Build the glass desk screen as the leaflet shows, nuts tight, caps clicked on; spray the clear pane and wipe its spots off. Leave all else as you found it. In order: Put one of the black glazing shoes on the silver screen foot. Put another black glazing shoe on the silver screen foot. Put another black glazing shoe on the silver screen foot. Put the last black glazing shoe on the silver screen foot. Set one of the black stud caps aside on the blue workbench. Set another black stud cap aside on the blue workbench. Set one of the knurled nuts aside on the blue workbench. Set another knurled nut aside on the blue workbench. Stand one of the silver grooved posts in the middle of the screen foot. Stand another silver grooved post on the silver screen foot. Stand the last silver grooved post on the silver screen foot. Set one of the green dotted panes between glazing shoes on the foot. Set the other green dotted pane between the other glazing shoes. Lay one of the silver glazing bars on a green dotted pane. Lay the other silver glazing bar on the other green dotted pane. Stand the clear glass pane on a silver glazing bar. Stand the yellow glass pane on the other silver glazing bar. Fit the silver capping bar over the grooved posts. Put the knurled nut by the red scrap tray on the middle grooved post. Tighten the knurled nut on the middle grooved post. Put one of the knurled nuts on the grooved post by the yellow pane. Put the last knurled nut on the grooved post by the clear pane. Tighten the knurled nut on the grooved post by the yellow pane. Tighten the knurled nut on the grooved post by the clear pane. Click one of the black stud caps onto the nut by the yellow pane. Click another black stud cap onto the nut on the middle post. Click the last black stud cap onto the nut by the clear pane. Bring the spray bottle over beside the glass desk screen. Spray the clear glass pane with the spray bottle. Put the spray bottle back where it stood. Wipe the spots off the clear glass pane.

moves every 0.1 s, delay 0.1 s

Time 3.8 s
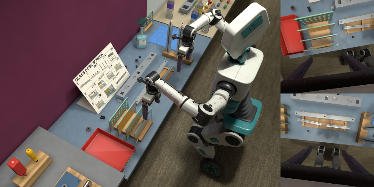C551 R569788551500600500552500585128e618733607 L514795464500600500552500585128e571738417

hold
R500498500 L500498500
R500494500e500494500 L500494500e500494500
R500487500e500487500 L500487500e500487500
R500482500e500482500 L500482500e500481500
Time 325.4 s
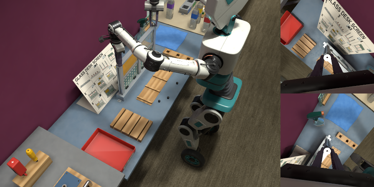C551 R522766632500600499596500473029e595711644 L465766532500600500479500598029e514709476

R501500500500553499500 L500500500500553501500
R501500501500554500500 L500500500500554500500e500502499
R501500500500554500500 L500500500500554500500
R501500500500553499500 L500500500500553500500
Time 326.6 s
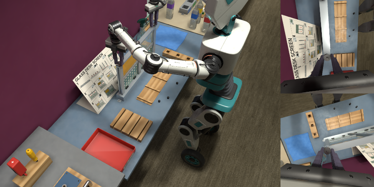C551 R522766632500600499415500447029e596706643 L465766532500600500586500449029e513712476

R501500499500553500500 L500500500501553500500
R501499499500553500500 L500500500500553500500
R500500500500554499500e499492494 L500500500500553500500e500501500
R500500500500554499500 L500500500500553500500
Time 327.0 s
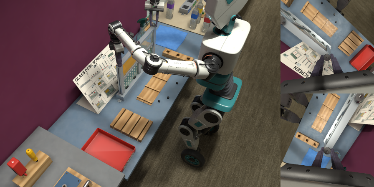C551 R522766632500600499406500534029e596702642 L465766532500600500513500401029e513713476

R500499499500553499500 L500500500501553500500
R500499499500553499500 L500500500501553500500
R500499499500541499500 L500500500500542500500e501500499
R500499500500520500500 L500500500500520500500
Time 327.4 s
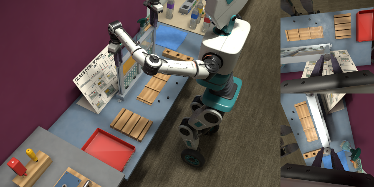C551 R522766632500600500453500588029e596700640 L465766532500600500443500418029e513714476

hold
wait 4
R500498500 L501500499
hold
hold
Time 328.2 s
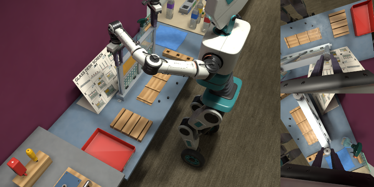C551 R522766632500600500457500590029e596700640 L465766532500600500440500420029e513714476

hold
R500498500500500500510 L500500500500500500510
hold
hold
hold
